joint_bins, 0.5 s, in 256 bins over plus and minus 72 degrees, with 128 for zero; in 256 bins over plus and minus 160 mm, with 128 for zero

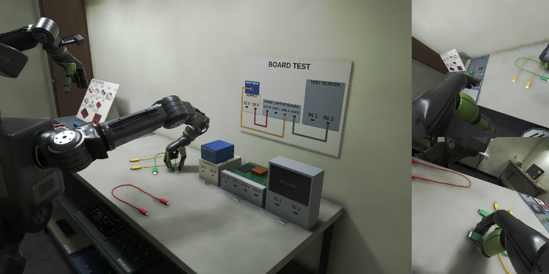R joints -66 130 33 58 159 -90 -116, 451 -410 15, -12 -1 -99, -26 96 3, 15, tips 14 31 124, 25 60 126, 6 62 125, -10 40 62, -21 39 56. L joints 137 6 -78 88 100 -103 85, 355 -68 358, 0 0 -100, -100 0 0, 96, tips 15 12 123, 21 -106 124, 4 -106 125, -13 -107 122, -28 -104 102. Torso joints 326. Base. Camera -656 -697 521, 94 13 -31, 14 -99 0

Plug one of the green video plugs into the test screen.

131 127 128 129 127 127 129 1 128 128 128 128 128 127 128 128 128 128 128 128 128 127 128 128 128 128 128 128 128 128 255 128 128 128 128 128 128 128 128 128 128 128 128 128 128 128 128 128 128 128
